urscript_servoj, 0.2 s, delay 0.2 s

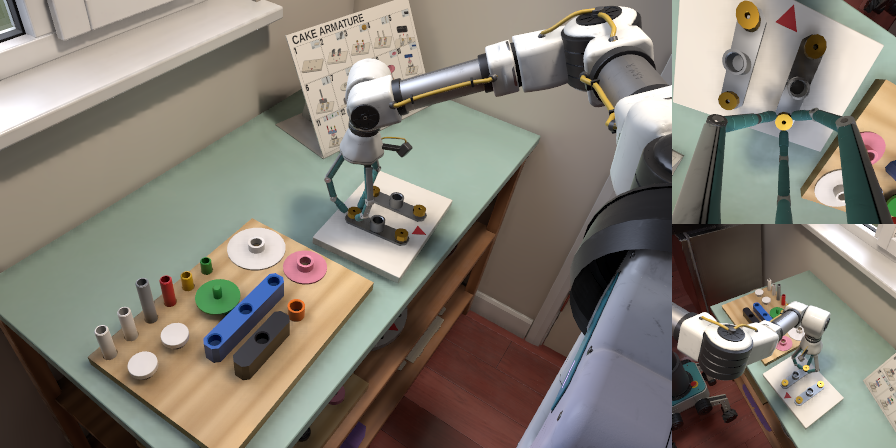R joints 82 68 -108 96 83 -65 -57, 520 -482 53, 0 0 -100, 6 100 0, 27, tips 0 -20 198, 17 10 199, -18 10 198. Torso joints 426. Base. Camera 86 277 830, 39 -62 -69, -81 -58 7
servoj([1.4330, 1.1910, -1.8786, 1.6737, 1.4555, -1.1402, -0.9929])
rq_move(216)
set_thumb([0.000, -0.020, 0.198])
set_index([0.017, 0.010, 0.199])
set_middle([-0.018, 0.010, 0.198])
set_torso([0.426])
set_base([0.000, 0.000, 0.0000])

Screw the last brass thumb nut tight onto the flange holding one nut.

servoj([1.4460, 1.1888, -1.8993, 1.6727, 1.4585, -1.1294, -2.0546])
set_thumb([0.000, -0.019, 0.198])
set_index([0.017, 0.009, 0.199])
